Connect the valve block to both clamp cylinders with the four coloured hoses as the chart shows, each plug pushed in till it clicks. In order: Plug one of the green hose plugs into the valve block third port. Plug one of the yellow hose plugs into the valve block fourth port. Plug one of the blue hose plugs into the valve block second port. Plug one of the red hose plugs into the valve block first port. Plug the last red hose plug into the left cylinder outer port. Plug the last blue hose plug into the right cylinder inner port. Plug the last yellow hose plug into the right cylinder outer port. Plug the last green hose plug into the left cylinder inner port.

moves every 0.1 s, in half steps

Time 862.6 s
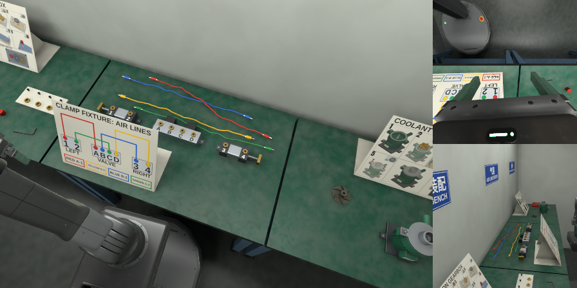C564 R329714340500600500404500526110e391608290

R502498499500500500460
R510498503500500500460
R523494510500500500460
R547488520
R570484528500502500460
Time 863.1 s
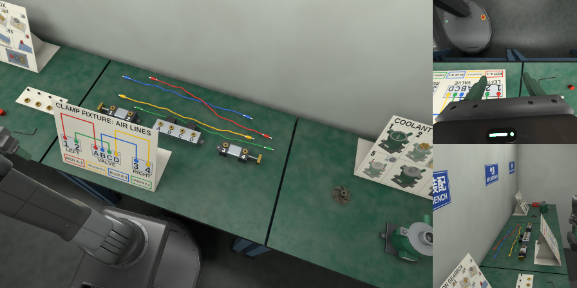C564 R336712343500600500404500527067e394607290

R591480537500502500460
R605476546500502500472
R613474549500502500500
R617472549502502499500
R617472549502504499500
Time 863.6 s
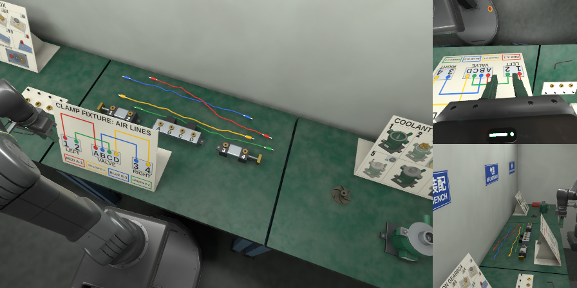C564 R365705356499600500404499529032e408604287

R615472548
R615474548499504498500
R617474549
R617472549501504497500
R615472550
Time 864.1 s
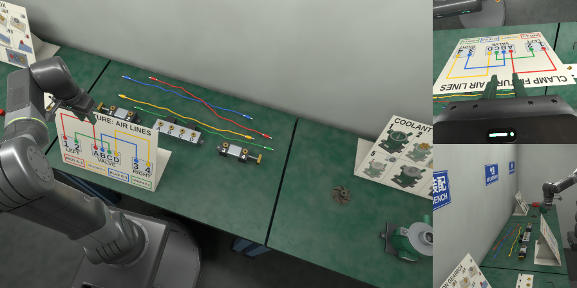C564 R397698369499600500405499532032e415603286

R615472550501504497500
R615474550
R615474550501502497500
R615474550501504497500
R615474550
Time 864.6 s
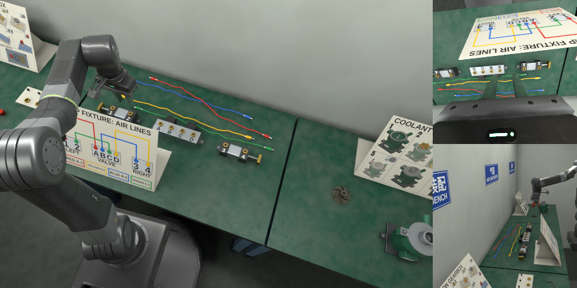C564 R428691382499600500406499535032e418604293

R615472550499502498500
R608474547
R595478541502502499500
R573484531
R549488519499502498500
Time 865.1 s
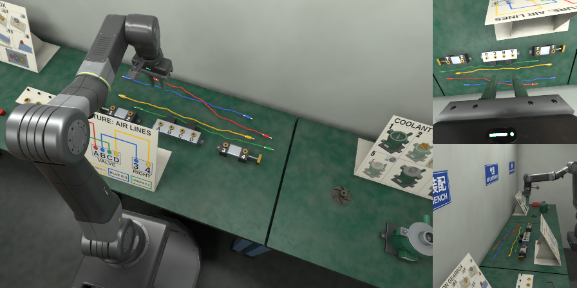C564 R452686393499600500407499536032e425607306

R525492509
hold
hold
R499500498
hold
R499498498
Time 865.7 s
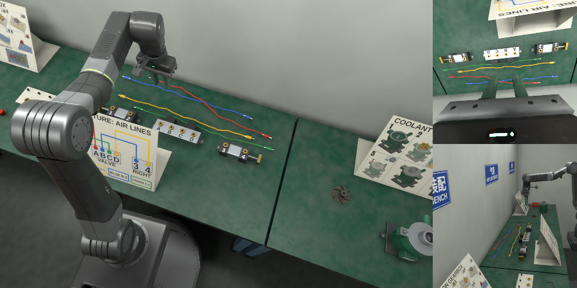C564 R456685394500600500407500537032e426608309

R499486498e499488498
R499470498e499470498
R498458496e499458498
R498458496e499456498
R499464498e500462500
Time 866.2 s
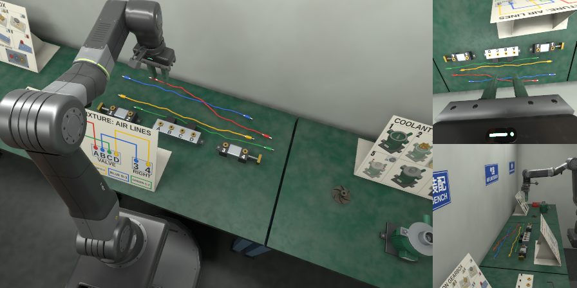C564 R455677394500600500407500537032e426600308

R499478498e500476500
R501492497
hold
hold
hold
B500501499
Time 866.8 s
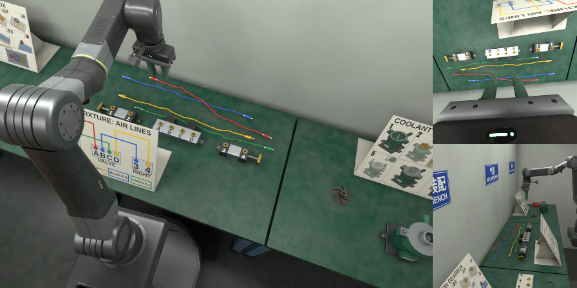C564 R456674394500600500407500537032e426597309

R499498498 B504509494
B510522486
B516534479
B519539476
B517535478
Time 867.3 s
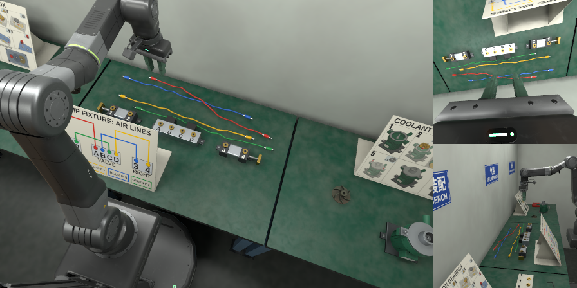C564 R452674401500600500409500542032e417597317

B511524485
hold
hold
hold
hold
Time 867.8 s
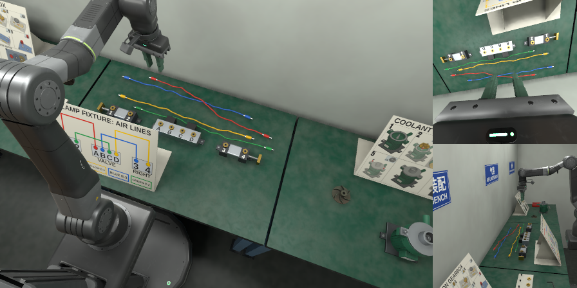C564 R451674404500600500410500544032e414597321

hold
hold
hold
R514502493499496498520
R533506490497490495500
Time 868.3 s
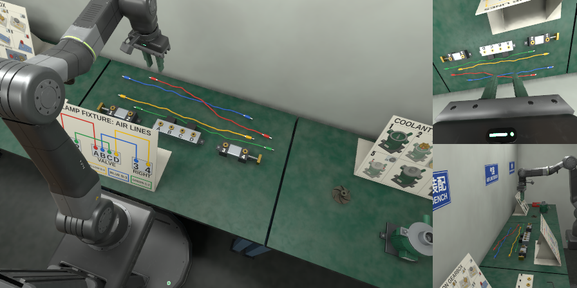C564 R452674404500600499410501543032e414597322

R559518483495480489500
R581530479490472485500
R599548474486464482500
R609562471481456480500
R611574471478452480500
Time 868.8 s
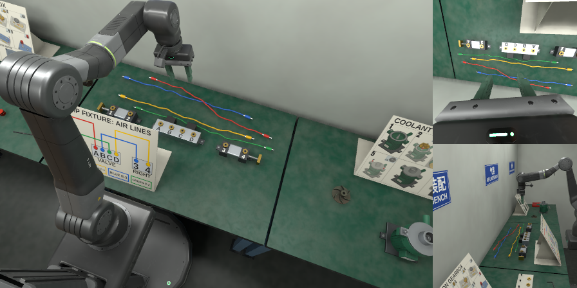C564 R475685398515598490402516514052e421600328

R605582473476452479500
R601588473474454480500
R597590475472454481500
R596594476470454481500
R593596475469456482500
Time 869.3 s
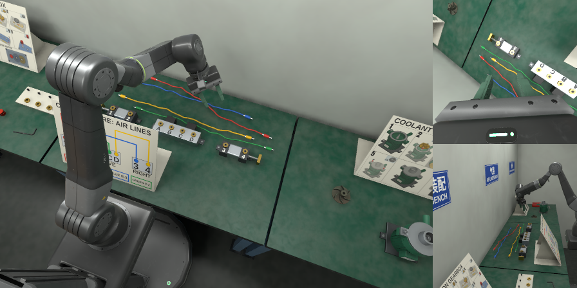C564 R501707392536591479409529470052e433610342

R593596475466458486500
R593596475464460487500
R594598477464464487500
R594596477465466489528
R596594476466468490500
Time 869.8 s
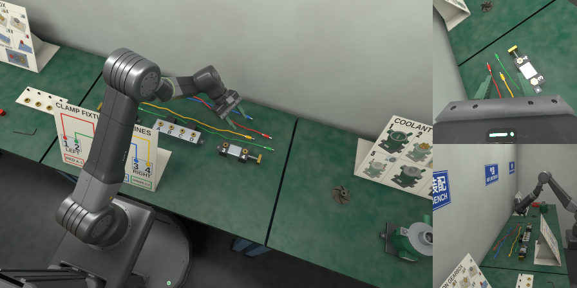C564 R529736385557575467433519428052e452629357

R595590474467470492500
R587580478471476492500
R576566482477480494500
R554544486482486496500
R533524490489492497500
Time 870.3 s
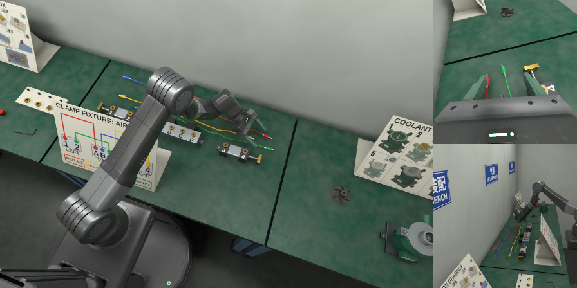C564 R551757379567563461450501414080e469650361

R516510496
hold
hold
hold
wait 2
R495496498
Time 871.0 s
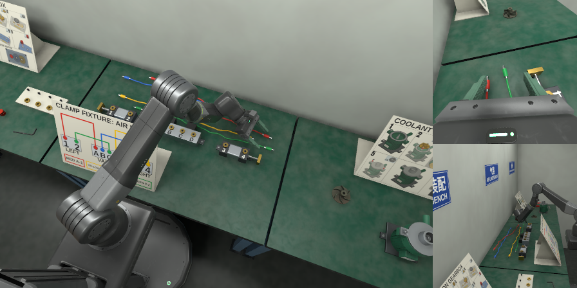C564 R553758379569562461451500413080e471652361

hold
R497496499
hold
hold
R508506494500500500460
R519518488500500500460
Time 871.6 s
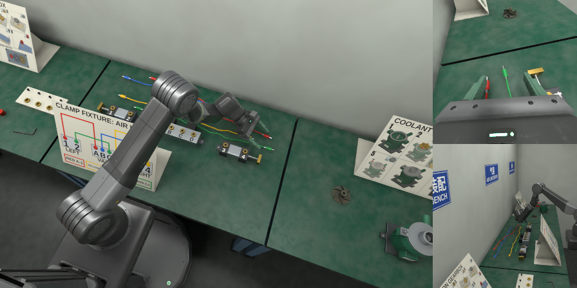C564 R555759378568562461451500413080e471653361

R533532481499500498460
R540542477
R533542481500500500467
R519536488
R506524495
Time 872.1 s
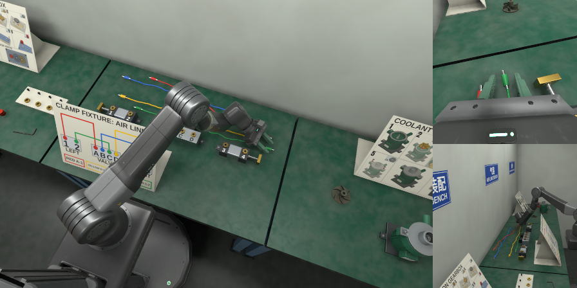C564 R563770374568561461451499413033e479663360

R499512498
R497504499
hold
hold
R499500498500498500468
hold
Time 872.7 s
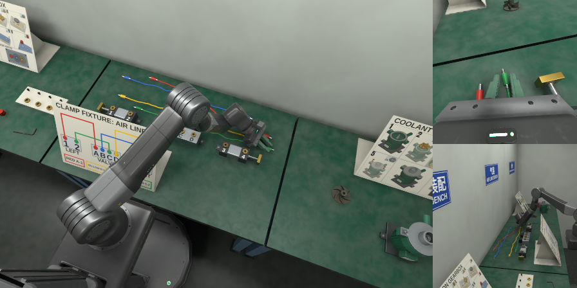C564 R563771374569561461451500413021e479664360

hold
hold
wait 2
R496490497
R493478499501502502500
R482460505503502505500
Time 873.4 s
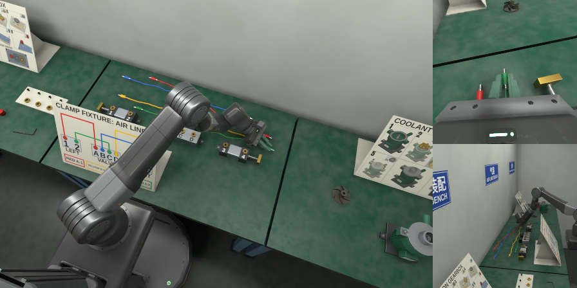C564 R563769374569562461451500413012e479662360

R465450511505500509500
R443442520510500515500
R423442526514500522500
R408450531517500529500
R398462534519502537500
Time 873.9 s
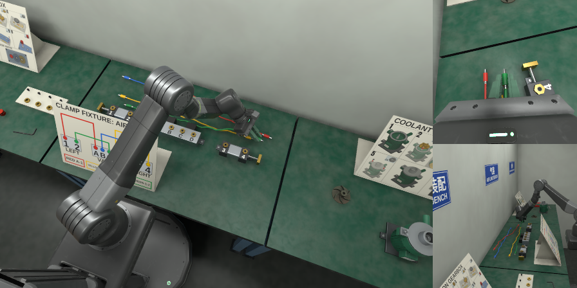C564 R546755380557576469452501413012e467643358

R393472537522502543500
R390482540525500545500
R389488538526500547500
R389492538527502549500
R388494539528502551500
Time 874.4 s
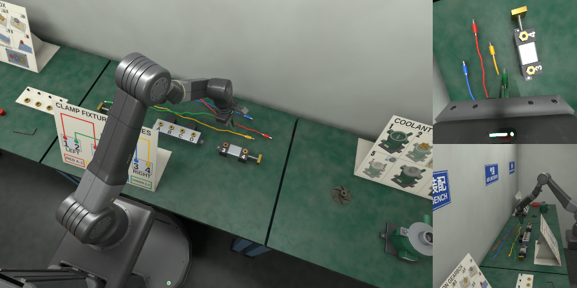C564 R520751389525596487451501413012e455629355

R388494539529500553500
R387492538528500551500
R388490532528500551500
R387488517525500550500
R390486500525500548500
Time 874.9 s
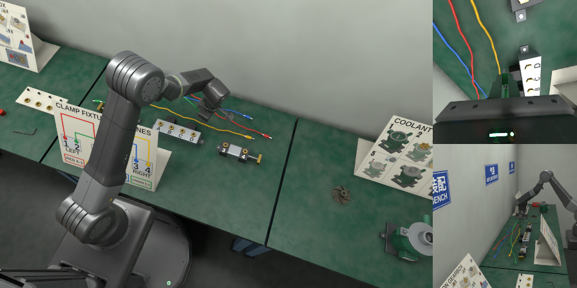C564 R487749399475596515450500414012e452624351

R402490480524500544500
R418498463522500538500
R441506458515500529500
R463512463510500520500
R478516475505500511500
